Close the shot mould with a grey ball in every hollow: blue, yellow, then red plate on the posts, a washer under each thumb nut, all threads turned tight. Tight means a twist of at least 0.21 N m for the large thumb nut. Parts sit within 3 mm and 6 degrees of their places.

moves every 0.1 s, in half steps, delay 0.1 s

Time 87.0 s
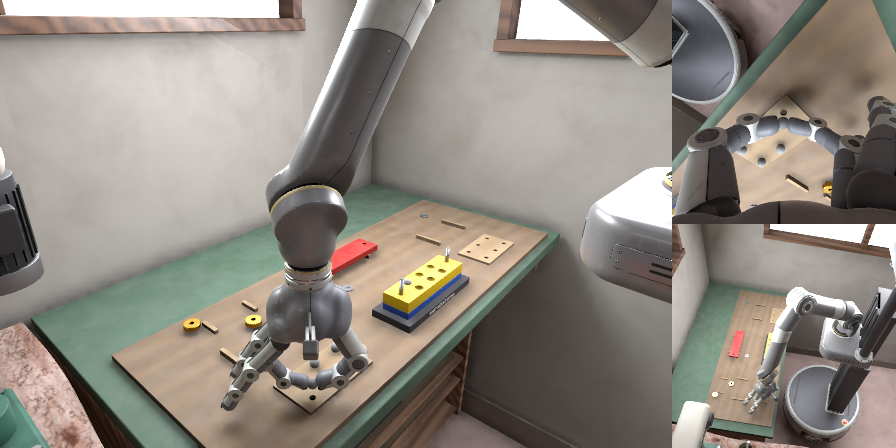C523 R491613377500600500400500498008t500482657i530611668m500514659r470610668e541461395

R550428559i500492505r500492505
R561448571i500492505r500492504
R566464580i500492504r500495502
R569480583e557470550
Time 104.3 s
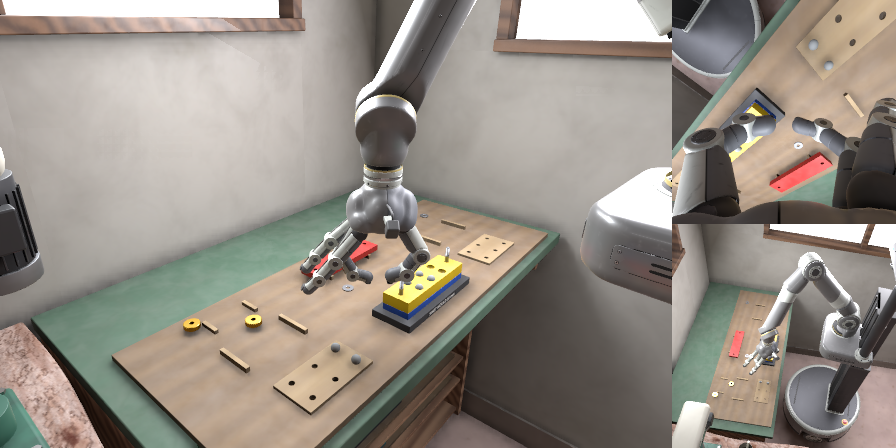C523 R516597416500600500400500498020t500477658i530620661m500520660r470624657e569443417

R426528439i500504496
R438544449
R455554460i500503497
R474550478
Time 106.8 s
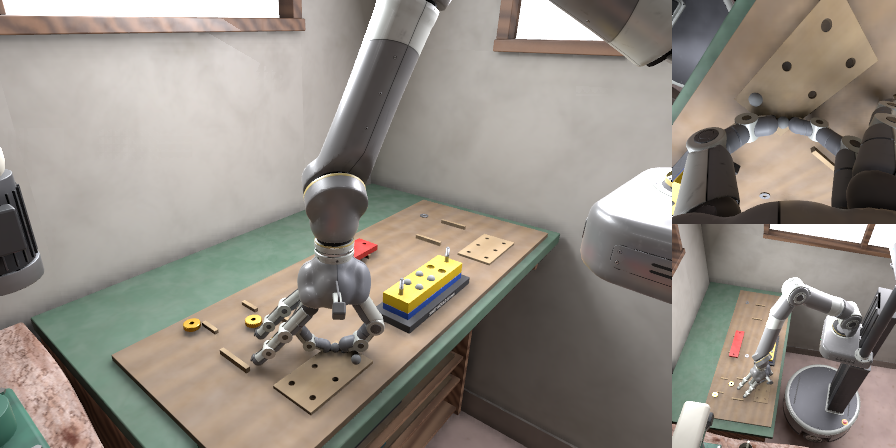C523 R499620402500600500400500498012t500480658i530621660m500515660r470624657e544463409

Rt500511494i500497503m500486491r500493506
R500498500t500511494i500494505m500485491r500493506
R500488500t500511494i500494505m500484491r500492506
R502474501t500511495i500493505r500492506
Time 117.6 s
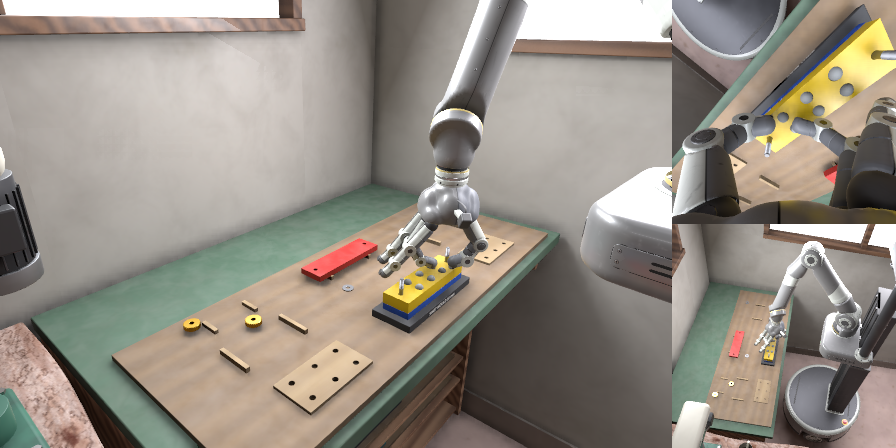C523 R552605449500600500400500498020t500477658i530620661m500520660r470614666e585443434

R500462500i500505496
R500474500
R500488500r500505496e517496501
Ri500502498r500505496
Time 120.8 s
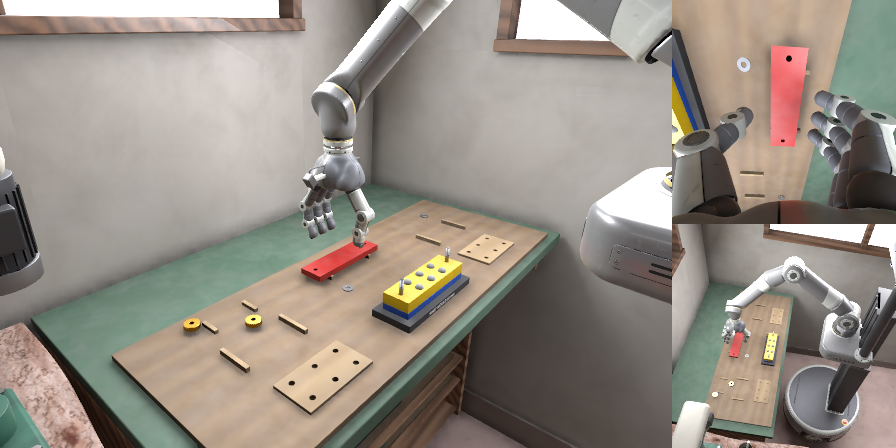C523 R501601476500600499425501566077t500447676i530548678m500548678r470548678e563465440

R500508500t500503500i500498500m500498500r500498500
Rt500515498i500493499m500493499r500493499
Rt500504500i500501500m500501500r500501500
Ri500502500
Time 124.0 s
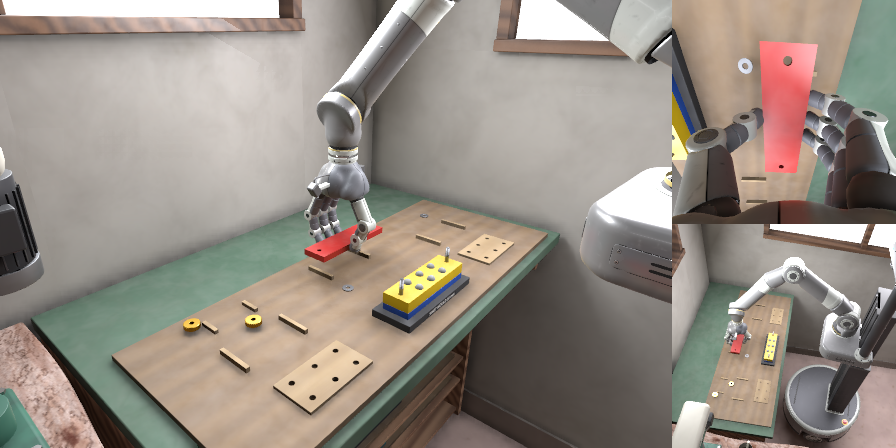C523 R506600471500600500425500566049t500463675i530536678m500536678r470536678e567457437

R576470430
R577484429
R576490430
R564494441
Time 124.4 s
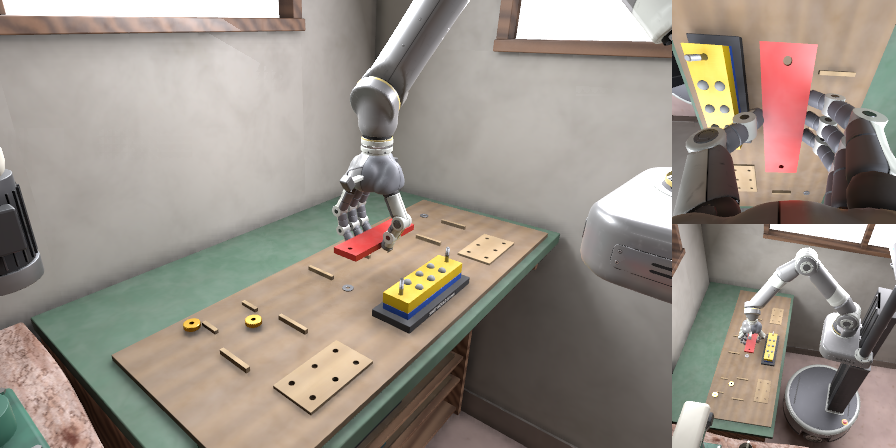C523 R523595456499600501425499566049t500463675i530536678m500536678r470536678e576445428

R546496457
R526500475
R512500489
R505498497
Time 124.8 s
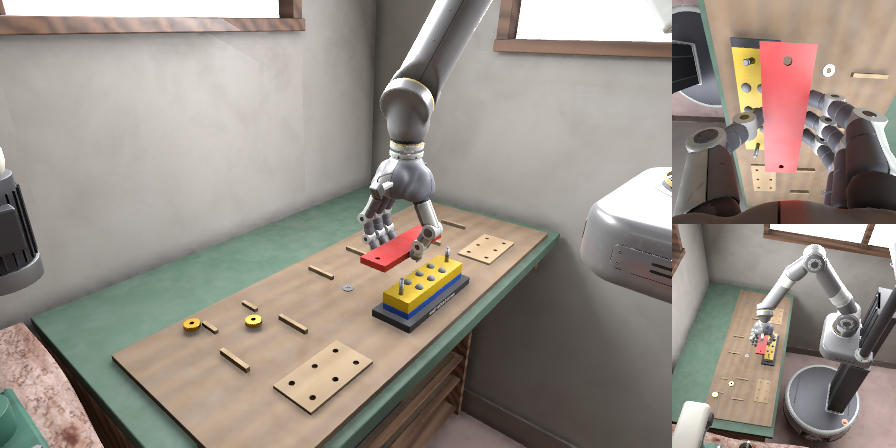C523 R532595448500600500425500566049t500463675i530536678m500536678r470536678e578441425

hold
hold
hold
hold
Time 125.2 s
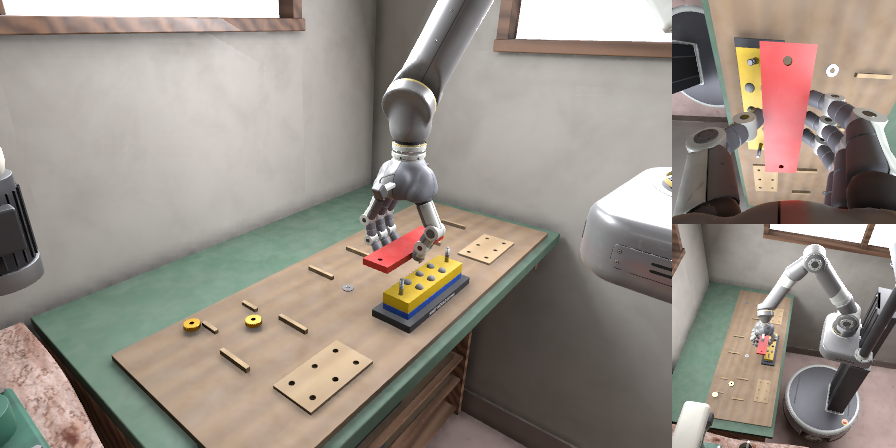C523 R532595447500600500425500566049t500463675i530536678m500536678r470536678e578441425

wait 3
R501498498
R515498489
R531498479
R541498472
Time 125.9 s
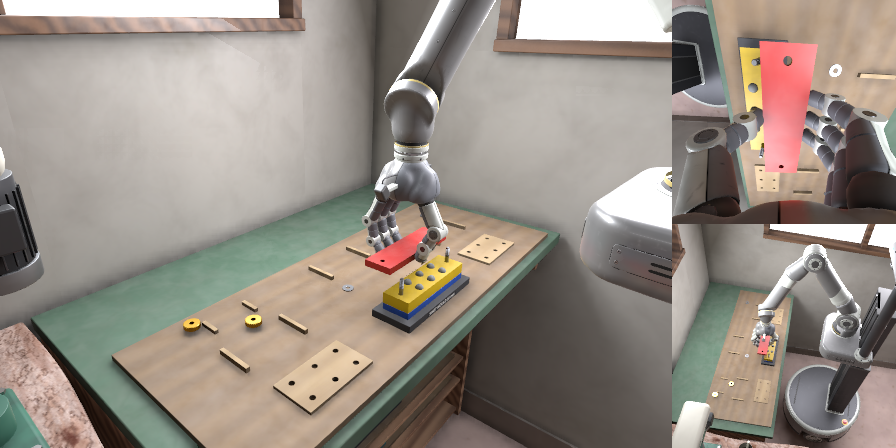C523 R534595446500600500425500566049t500463675i530536678m500536678r470536678e579441425

R544500472503500500500
R529506480
R512510489
R503512500498500499500
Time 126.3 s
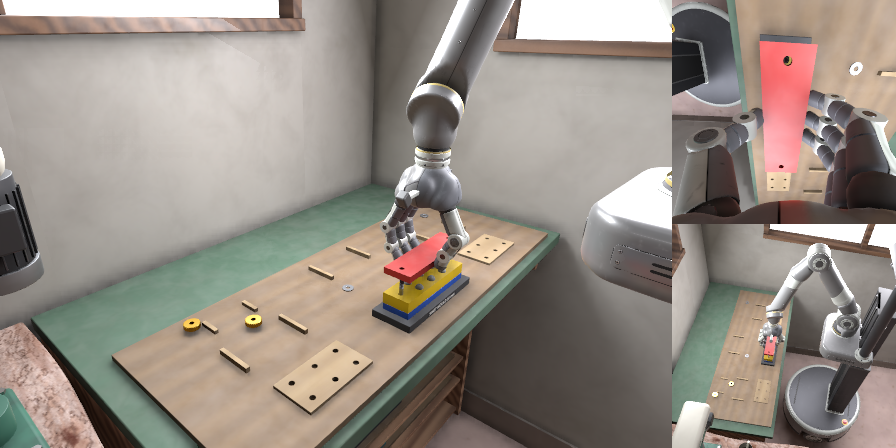C523 R541596441500600501425499566049t500463675i530536678m500536678r470536678e581438421

R502512501
R501510498
hold
R500500500
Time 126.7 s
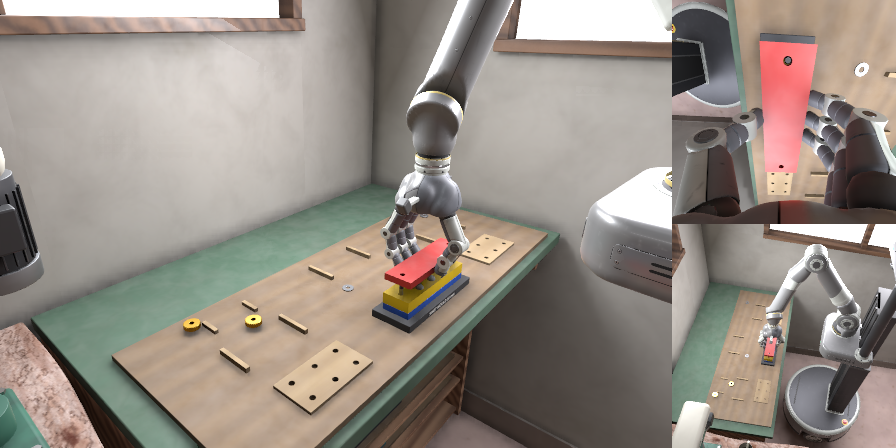C523 R542599441500600500425500566049t500463675i530536678m500536678r470536678e579440423

hold
hold
hold
R500508500
R500518500
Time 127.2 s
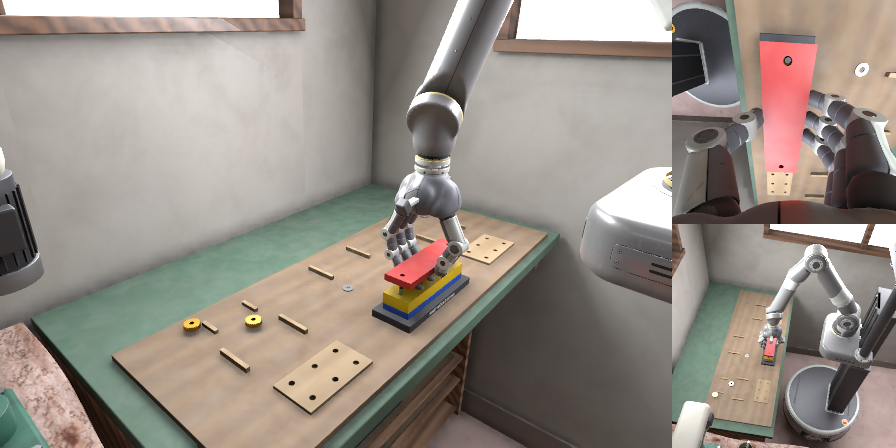C523 R541599441500600501425500566049t500463675i530536678m500536678r470536678e578440423

R500524500
R500522500
R500516500
R500512500t500524493i500486497m500486497r500487497
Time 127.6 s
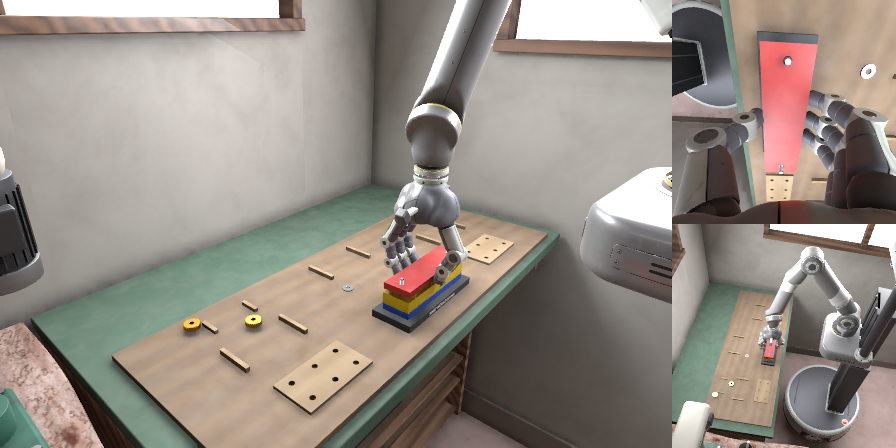C523 R541604441500600500425500566049t500463675i530536678m500536678r470536678e575443425

Rt500508498i500495499m500495499r500495499
Rt500499500i500501500m500501500r500501500
Rt500498500i500502500m500502500r500502500
Rt500497500i500503500m500503500r500503500
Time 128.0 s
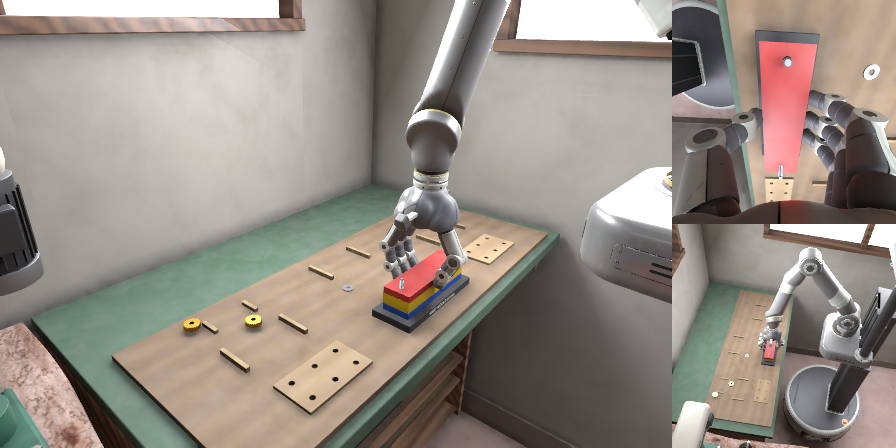C523 R541606441500600501425500566052t500461675i530537678m500537678r470537678e573444425

Rt500497500i500504500m500504500r500504500
Rt500493500i500507500m500507500r500507500
Ri500505500r500505500
hold
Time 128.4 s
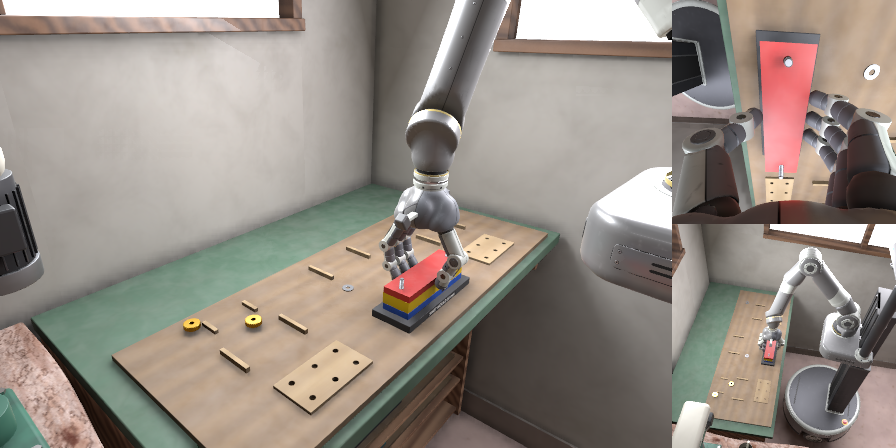C523 R541606441500600501425500566063t500456675i530542678m500542678r470542678e573444425

Rm500501500
hold
R500494500
R500486500
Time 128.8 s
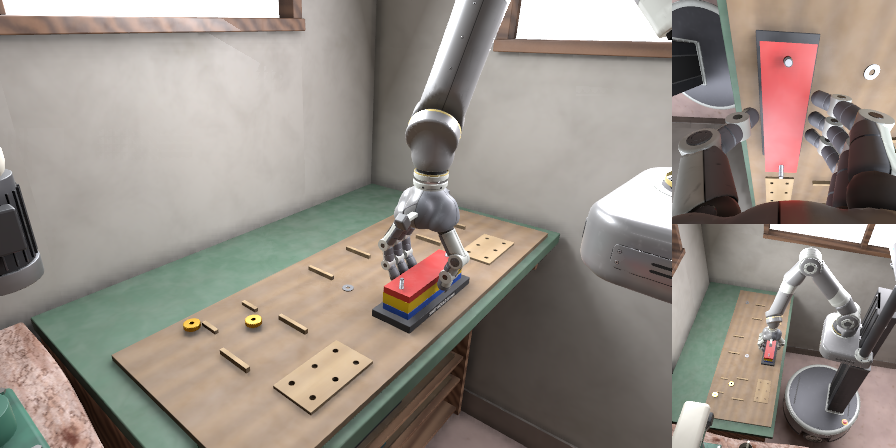C523 R541606441500600501425500566068t500453675i530544678m500544678r470544678e573444425

R500484500
R500488500
hold
hold
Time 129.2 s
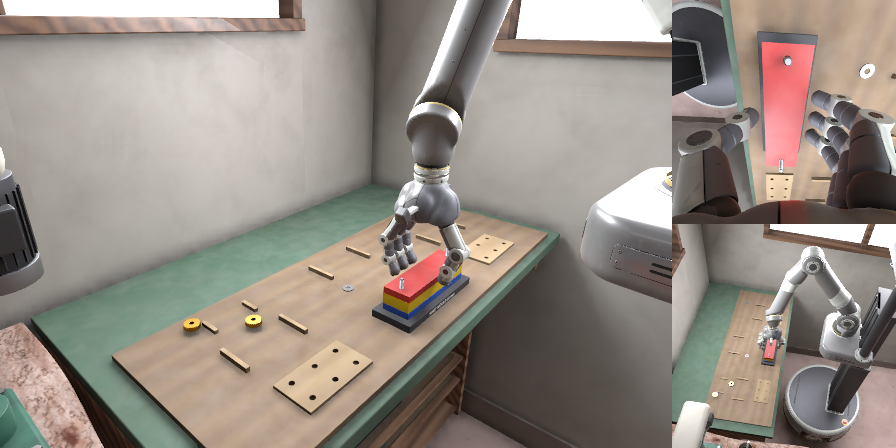C523 R541603441500600501425500566068t500453675i530544678m500544678r470544678e575442424

hold
Rt500498502i500505501m500502501r500505501
Rt500486504i500522502m500513503r500521502
Rt500470504i500546499m500530503r500546499
Rt500461500i500564486m500538500r500566485
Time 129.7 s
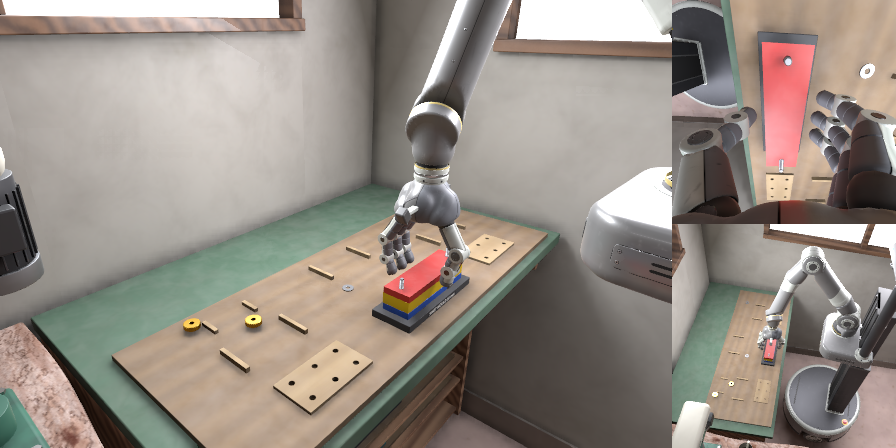C523 R541603441500600501425500566083t500446678i530557680m500552680r470557680e575442424

Ri500551482m500532497r500556479
Ri500533481r500527486
Rt500489497i500516489r500510492
Rt500494498i500510492r500505496
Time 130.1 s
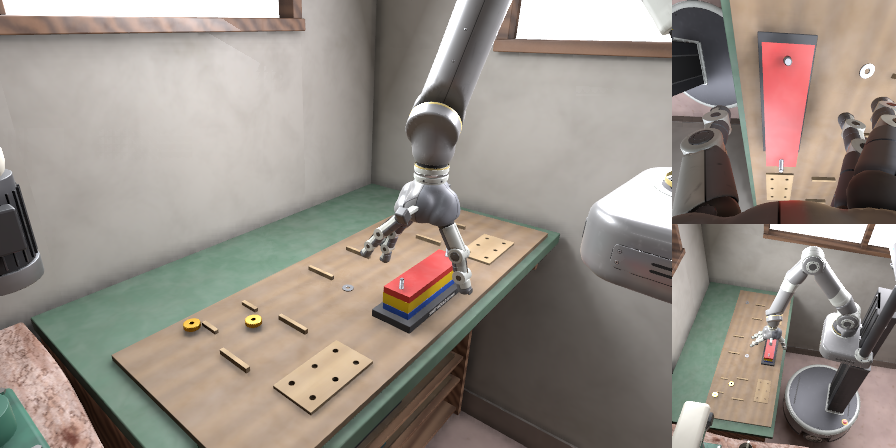C523 R541603441500600501425500566152t500412678i530618662m500589679r470617664e575442424

hold
R501490506t500508499i500502498m500492499r500508493
R503476515t500511499m500489499r500505495
R508466538500498500500t500510499m500490499
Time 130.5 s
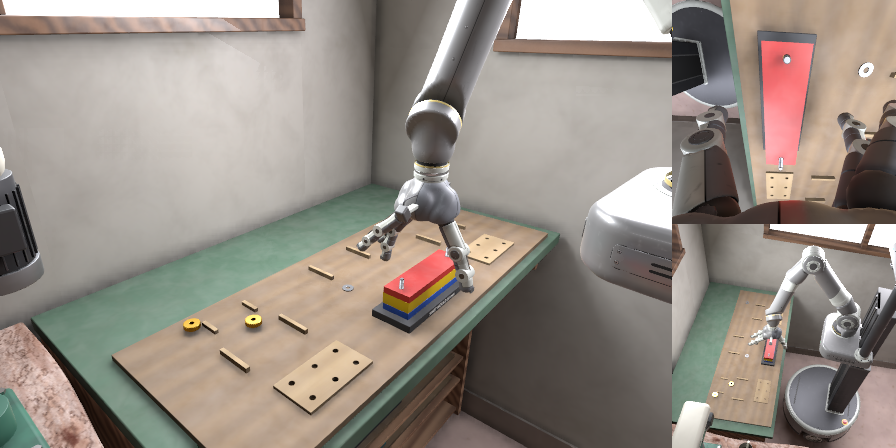C523 R542601442500600501425500566149t500412677i530624657m500584679r470622660e576442424

R514466568500494500500t500509499m500489499
R517474592500492500500t500508500m500488500
R519482603500492500500t500508500m500488500
R519490603500492500500t500507500m500487500
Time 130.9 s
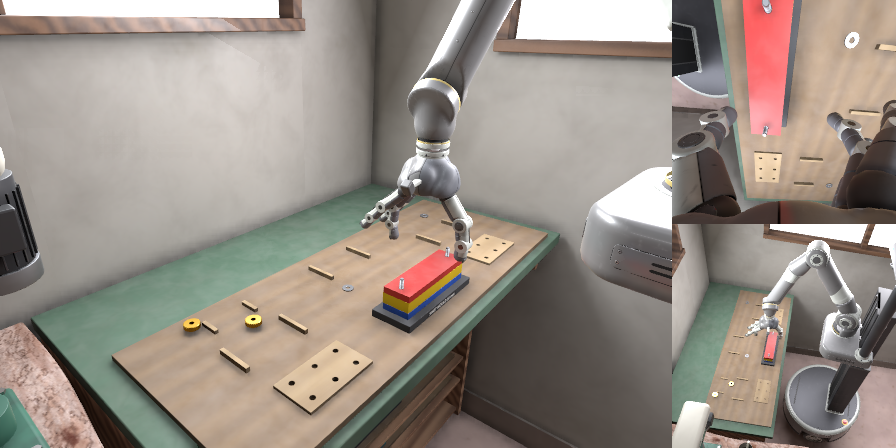C523 R545595458500600501422500563123t500424676i530625657m500570678r470620662e585440428

R520496602500490500500t500507500m500487500
R521498603500490500500t500507499m500487500e532526552
R520500602500490500500t500508499m500487500
R520500605500490500500t500509500m500488496
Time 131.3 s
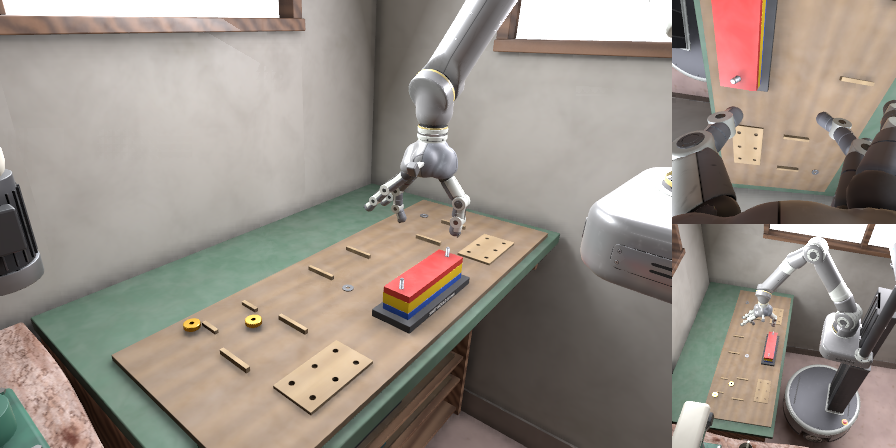C523 R550594483500600500417500556096t500433676i530625657m500552678r470619662e594446442

R519500603500488500500t500509500m500488491
R519500603502488501500t500510500m500487483
R520500602502490501500t500510500m500488486
R520500602503490500500t500510500m500489492
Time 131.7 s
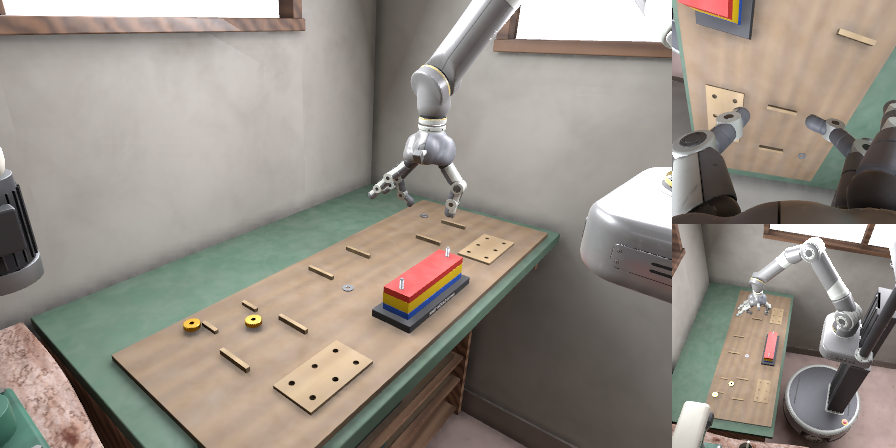C523 R553594503500600500413500549071t500442676i530625657m500536665r470619662e597453450

R519502603503488500500t500511496m500491498
R519506603500490500500t500512490m500494499
R520512602500490500500t500512486m500497500
R520520599502490501500t500513486m500499500
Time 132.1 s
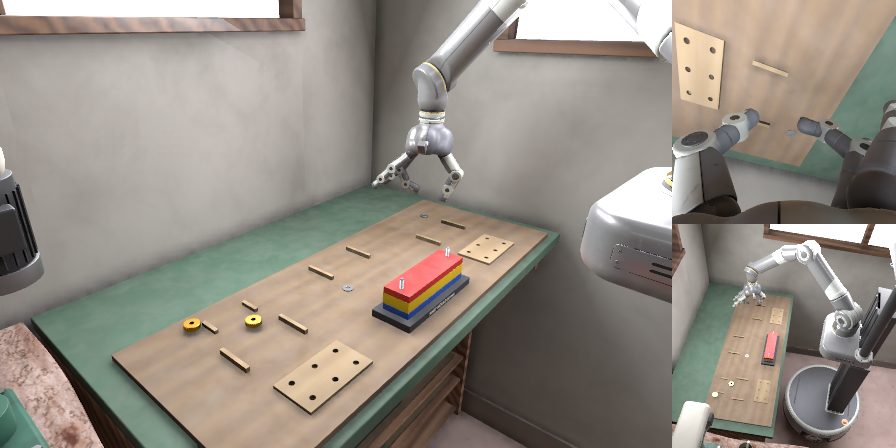C523 R558595529500600499409501541045t500459667i530625657m500526660r470619662e601467462

R516530596502492501500t500510490
R515546585503492500500t500508495
R514564568503492500500t500506499
R507564545t500498504i500498502m500492497r500504497
